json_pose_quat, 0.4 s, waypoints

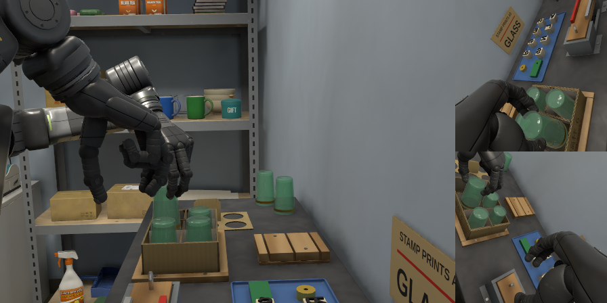R 436 -247 194, 0 0 -100, 81 59 0, 47, tips 15 16 124, 24 78 126, 6 78 126, -10 40 66, -21 39 60. L 456 3 131, 2 0 -100, -72 70 -1, 35, tips 15 -21 124, 24 -71 125, 6 -71 125, -10 -42 56, -22 -42 51. Base. Camera 552 -802 328, 2 99 -16, 100 -3 -2
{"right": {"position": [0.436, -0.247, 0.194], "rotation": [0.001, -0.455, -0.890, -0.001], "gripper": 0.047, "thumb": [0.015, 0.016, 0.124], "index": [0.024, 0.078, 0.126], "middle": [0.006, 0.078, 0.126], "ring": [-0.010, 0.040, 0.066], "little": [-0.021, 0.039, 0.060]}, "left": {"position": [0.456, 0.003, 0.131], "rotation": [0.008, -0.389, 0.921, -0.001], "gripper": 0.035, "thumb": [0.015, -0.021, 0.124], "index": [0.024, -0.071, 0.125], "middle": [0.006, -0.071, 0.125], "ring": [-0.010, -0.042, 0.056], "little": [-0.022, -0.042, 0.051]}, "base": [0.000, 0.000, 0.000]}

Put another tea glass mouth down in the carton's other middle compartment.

{"right": {"position": [0.437, -0.247, 0.194], "rotation": [0.001, -0.454, -0.891, -0.002], "ring": [-0.010, 0.040, 0.065], "little": [-0.021, 0.039, 0.059]}, "left": {"position": [0.456, 0.003, 0.085], "gripper": 0.020, "thumb": [0.016, -0.038, 0.120], "index": [0.023, -0.062, 0.123], "middle": [0.006, -0.062, 0.123], "ring": [-0.011, -0.042, 0.057], "little": [-0.022, -0.042, 0.050]}}
